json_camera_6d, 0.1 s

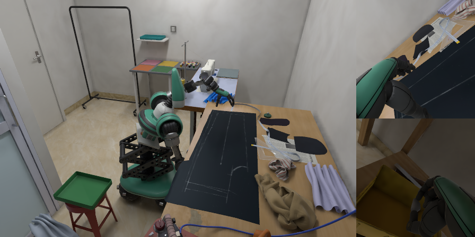R 485 494 1736, 16 86 49, 98 -9 -15, 13, tips 16 27 106, 17 66 108, 6 44 66, -10 42 59, -22 40 53. L 349 -100 1644, 17 88 45, -93 0 36, 96, tips 15 12 123, 21 -106 124, 4 -106 125, -13 -107 122, -28 -104 102. Base. Camera 1731, -1 -86 -51
{"right": {"position": [0.485, 0.494, 1.736], "rotation": [0.083, -0.510, 0.856, 0.984, -0.093, -0.150], "gripper": 0.013, "thumb": [0.016, 0.027, 0.106], "index": [0.017, 0.066, 0.108], "middle": [0.006, 0.044, 0.066], "ring": [-0.010, 0.042, 0.059], "little": [-0.022, 0.040, 0.053]}, "left": {"position": [0.349, -0.100, 1.644], "rotation": [-0.311, 0.480, -0.820, -0.934, 0.003, 0.357], "gripper": 0.096, "thumb": [0.015, 0.012, 0.123], "index": [0.021, -0.106, 0.124], "middle": [0.004, -0.106, 0.125], "ring": [-0.013, -0.107, 0.122], "little": [-0.028, -0.104, 0.102]}, "base": [0.000, 0.000, 0.000]}

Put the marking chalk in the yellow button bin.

{"right": {"position": [0.486, 0.495, 1.737], "rotation": [0.083, -0.510, 0.856, 0.985, -0.090, -0.148], "gripper": 0.010, "thumb": [0.016, 0.028, 0.106], "index": [0.018, 0.062, 0.106], "middle": [0.006, 0.044, 0.066], "ring": [-0.010, 0.041, 0.059], "little": [-0.022, 0.040, 0.055]}, "left": {"position": [0.349, -0.100, 1.644], "rotation": [-0.312, 0.480, -0.820, -0.934, 0.003, 0.357], "gripper": 0.096, "thumb": [0.015, 0.012, 0.123], "index": [0.021, -0.106, 0.124], "middle": [0.004, -0.106, 0.125], "ring": [-0.013, -0.107, 0.122], "little": [-0.028, -0.104, 0.102]}, "base": [0.000, 0.000, 0.000]}
